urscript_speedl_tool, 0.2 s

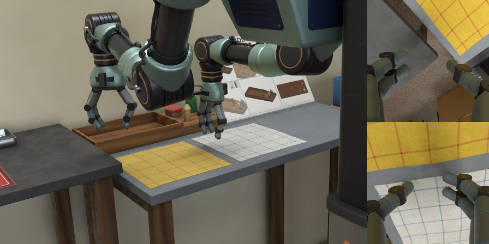R 60 445 1387, -2 100 2, -44 -2 90, 39, tips 0 -29 146, 12 28 147, -12 28 146. L -195 356 1215, 0 100 0, 97 0 -24, 51, tips 0 35 146, 12 -33 147, -12 -33 147. Base. Camera 510, -2 29 96, 100 5 0

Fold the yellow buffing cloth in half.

speedl(in_tool([0.003, -0.001, 0.067, 0.00, 0.00, 0.00]), a=5) # right
rq_move(176) # right
set_thumb([0.000, 0.000, 0.000]) # right
set_index([0.000, 0.000, 0.000]) # right
set_middle([0.000, 0.000, 0.000]) # right
speedl(in_tool([0.000, -0.001, 0.064, 0.00, 0.00, 0.00]), a=5) # left
rq_move(151) # left
set_thumb([0.000, 0.000, 0.000]) # left
set_index([0.000, 0.000, 0.000]) # left
set_middle([0.000, 0.000, 0.000]) # left
set_base([0.000, 0.000, 0.00])
